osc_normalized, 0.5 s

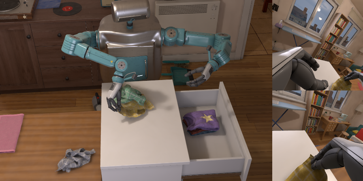R 587 -80 293, 31 23 -92, 64 -76 3, 0, tips 13 42 126, 21 49 125, 4 52 125. L 509 281 411, 0 -95 -32, -100 0 0, 41, tips 15 -19 124, 15 -77 126, 4 -74 126. Base. Camera 1986 -30 1600, -76 2 -65, 5 100 -2

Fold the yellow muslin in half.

[0.138, -0.006, 0.365, 0.140, -0.164, 0.378, 0.99, 0.000, 0.000, 0.000, 0.000, 0.000, 0.000, 0.000, 0.000, 0.000, 0.081, -0.114, -0.072, 0.000, 0.000, 0.000, 0.14, 0.000, 0.000, 0.000, 0.000, 0.000, 0.000, 0.000, 0.000, 0.000, 0.000, 0.000, 0.000]
